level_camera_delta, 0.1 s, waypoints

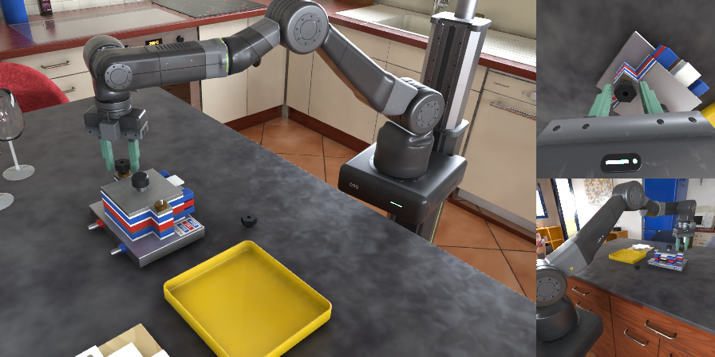R -287 507 846, 0 100 -1, 100 0 -9, 42. Base. Camera 628, 2 53 85, 100 -4 0

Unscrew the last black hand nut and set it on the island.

R500500500500520500460 B500500500
